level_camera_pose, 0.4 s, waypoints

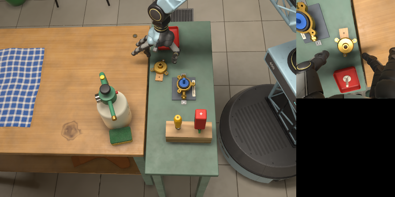R -47 1236 824, -5 99 -15, -94 0 33, 102, tips 0 -64 176, 30 124 157, 0 61 178, -30 125 157. Camera 1315, -8 89 44, 100 9 0
R488809456495599485406500533102t500500500i500500500m500500500r500500500

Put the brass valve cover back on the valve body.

R488809457495599486405500532102i500499500r500501500
